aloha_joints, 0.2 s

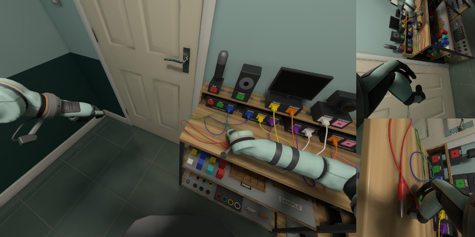R joints 40 57 -55 118 46 -101 81, 473 -262 825, 6 -43 -90, 99 15 0, 3, tips 15 28 90, 16 50 91, 5 37 55. L joints 103 106 -101 130 104 -36 -23, 440 293 1026, 40 17 -90, -37 93 1, 10, tips 14 -23 90, 15 -56 91, 6 -37 62. Torso joints 243. Base. Head 0 41. Camera 142 1 1366, 66 0 -75, 0 -100 0
[1.798, 1.850, -1.766, 2.275, 1.810, -0.625, -0.404, 0.13, 0.014, -0.023, 0.090, 0.015, -0.056, 0.091, 0.006, -0.037, 0.062, 0.705, 0.990, -0.952, 2.067, 0.798, -1.770, 1.417, 0.03, 0.015, 0.028, 0.090, 0.016, 0.050, 0.091, 0.005, 0.037, 0.055, 0.243, 0.000, 0.000, 0.000, 0.000, 0.721]

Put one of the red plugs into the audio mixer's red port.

[1.798, 1.851, -1.767, 2.275, 1.810, -0.624, -0.405, 0.13, 0.014, -0.023, 0.090, 0.015, -0.056, 0.091, 0.006, -0.037, 0.062, 0.743, 0.998, -0.913, 2.101, 0.887, -1.836, 1.412, 0.00, 0.016, 0.031, 0.089, 0.016, 0.047, 0.090, 0.005, 0.038, 0.053, 0.243, 0.000, 0.000, 0.000, 0.001, 0.721]
